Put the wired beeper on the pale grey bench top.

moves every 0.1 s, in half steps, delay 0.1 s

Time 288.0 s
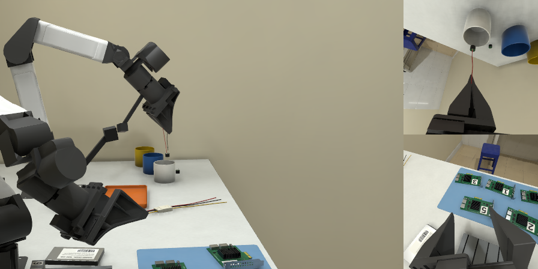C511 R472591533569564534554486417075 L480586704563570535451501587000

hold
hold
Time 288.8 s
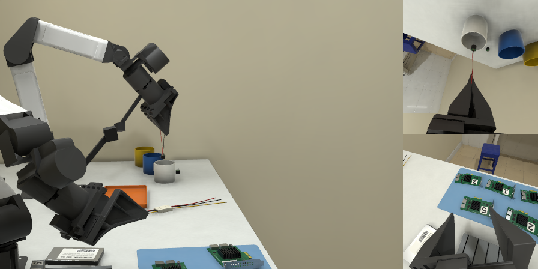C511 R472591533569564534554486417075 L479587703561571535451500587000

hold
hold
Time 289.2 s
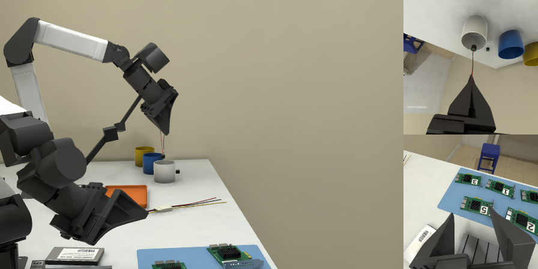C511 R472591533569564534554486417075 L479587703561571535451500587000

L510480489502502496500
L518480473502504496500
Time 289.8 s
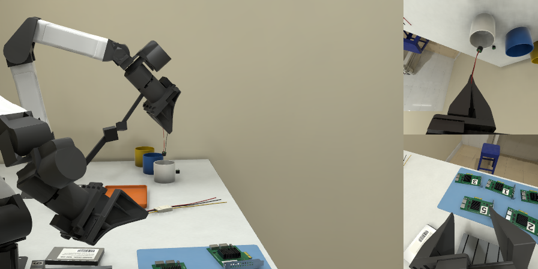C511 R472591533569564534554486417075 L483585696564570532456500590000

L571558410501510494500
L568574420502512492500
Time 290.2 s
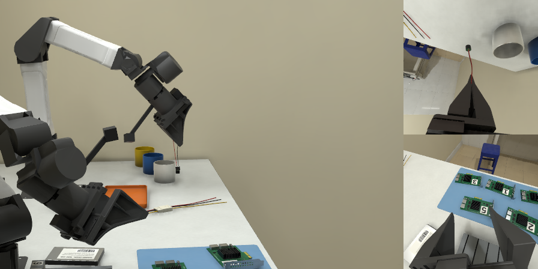C511 R472591533569564534554486417075 L491593683566570527463499593000

L524584479
L519570489
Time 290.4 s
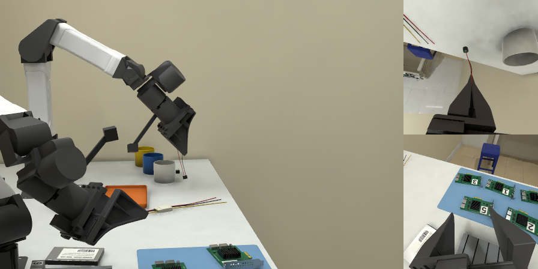C511 R472591533569564534554486417075 L491600681567570526465499594000

L519546494
L518528496
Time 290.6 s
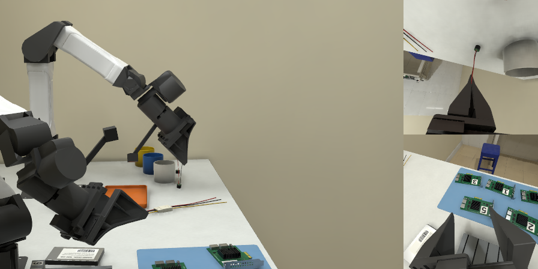C511 R472591533569564534554486417075 L492604681567569525465500594000

hold
hold
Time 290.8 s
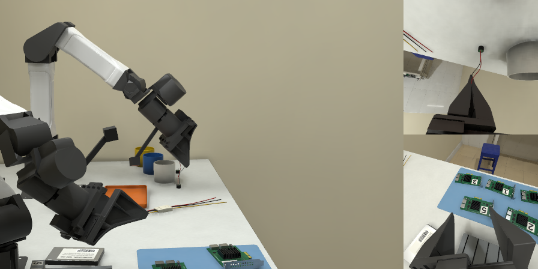C511 R472591533569564534554486417075 L493604681569568525465501594000

L502516501
hold
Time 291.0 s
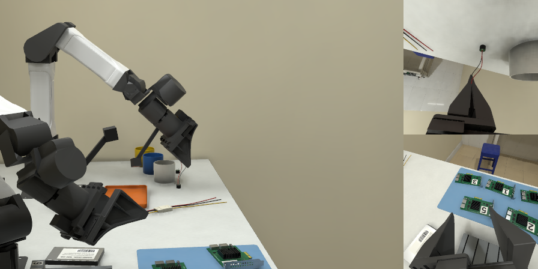C511 R472591533569564534554486417075 L494604681570567525465501594000

L497518501
hold
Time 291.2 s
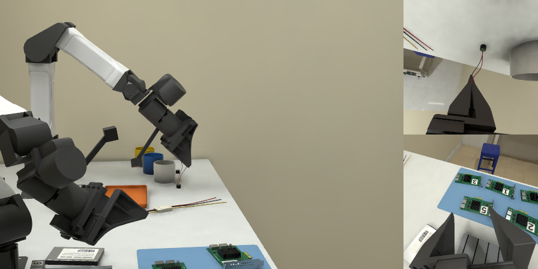C511 R472591533569564534554486417075 L494604681570567525465501594000

hold
hold
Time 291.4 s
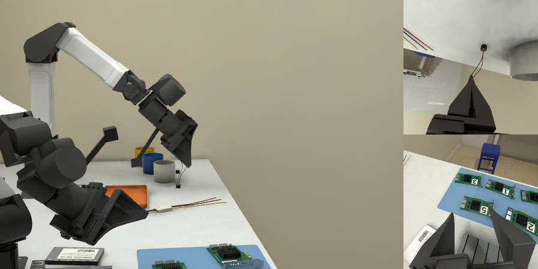C511 R472591533569564534554486417075 L494604681570567525465501594000

hold
hold
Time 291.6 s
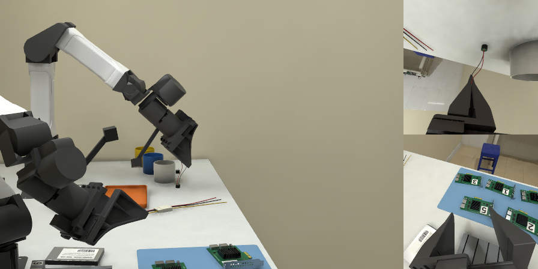C511 R472591533569564534554486417075 L494604681570567525465501594000

hold
hold
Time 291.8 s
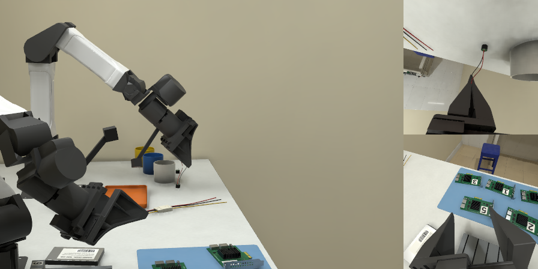C511 R472591533569564534554486417075 L494604681570567525465501594000

hold
hold
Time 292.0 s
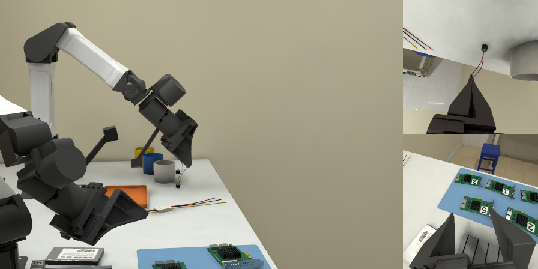C511 R472591533569564534554486417075 L494604681570567525465501594000

L496516500503500504516
L495514502503500504540
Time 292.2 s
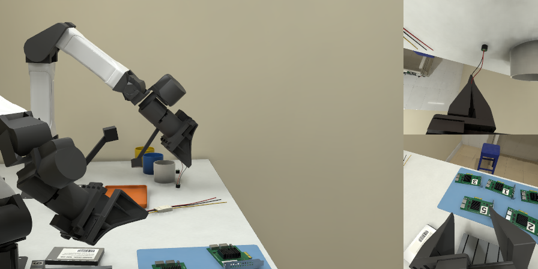C511 R472591533569564534554486417075 L494604681570567525465501594003

L491510500
L484502496503500504537
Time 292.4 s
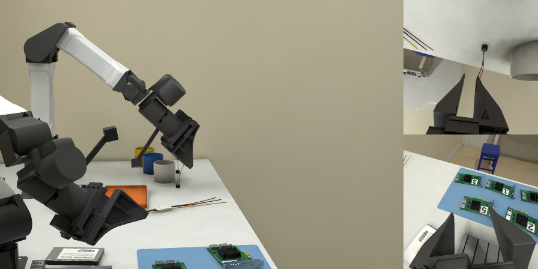C511 R472591533569564534554486417075 L494604681570567525465501594040

L469482491
L448458482503498504514
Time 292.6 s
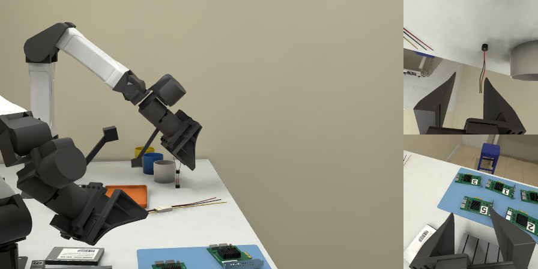C511 R472591533569564534554486417075 L494604680570567525465501594061

L429434477
L418414476
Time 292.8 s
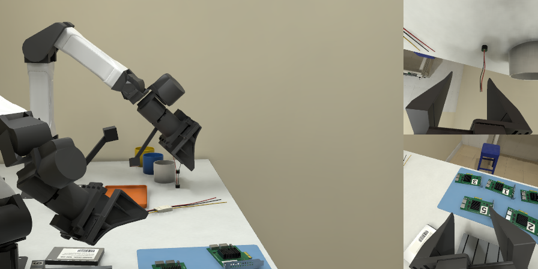C511 R472591533569564534554486417075 L491601679570567525466501594075

L420420481501496503500
L429438490
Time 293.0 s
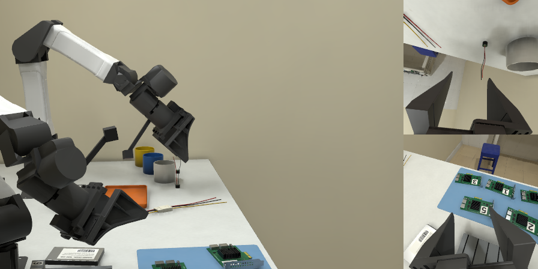C511 R472591533569564534554486417075 L487594676572565524467502594075

L445460497
hold
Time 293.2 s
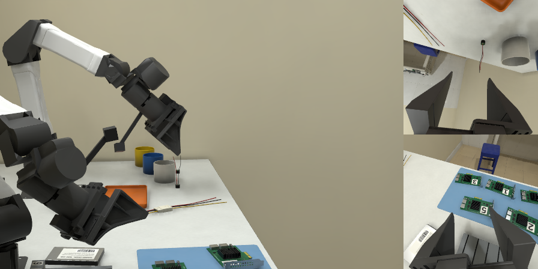C511 R472591533569564534554486417075 L483592676571567524466501594075

hold
hold
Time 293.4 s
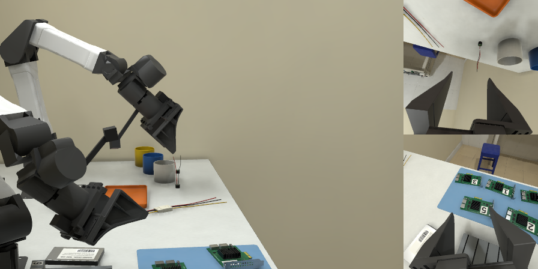C511 R472591533569564534554486417075 L481591676569568525466500594075

hold
hold
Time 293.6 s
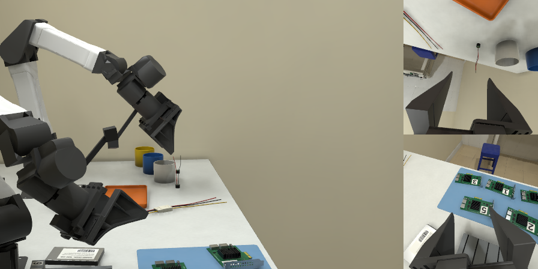C511 R472591533569564534554486417075 L480592676568569525466499594075

hold
hold
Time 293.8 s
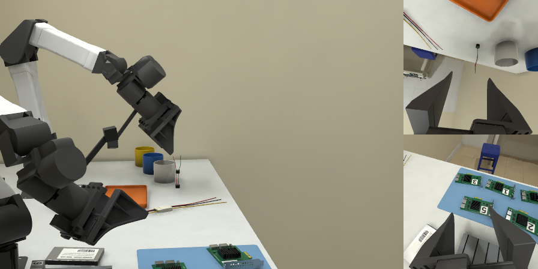C511 R472591533569564534554486417075 L480592676568569525465499594075

hold
L503478499
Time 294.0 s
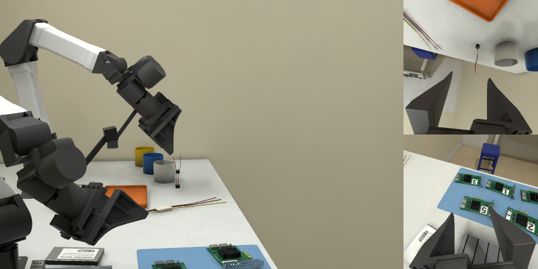C511 R472591533569564534554486417075 L480592676568569525465499594075

hold
hold
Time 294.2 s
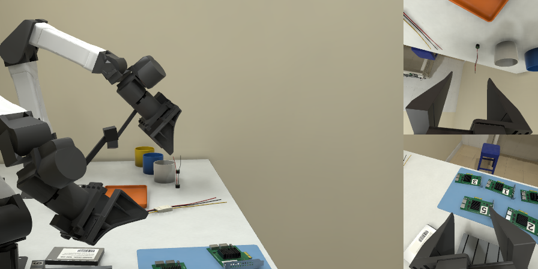C511 R472591533569564534554486417075 L480592676568569525465499594075

hold
hold
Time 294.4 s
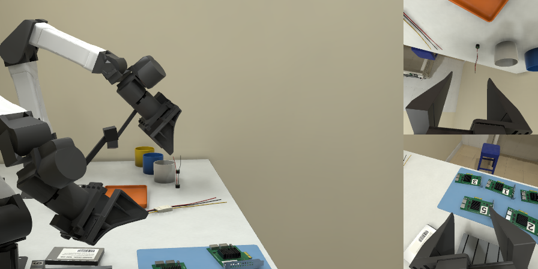C511 R472591533569564534554486417075 L480592676568569525465499594075

done
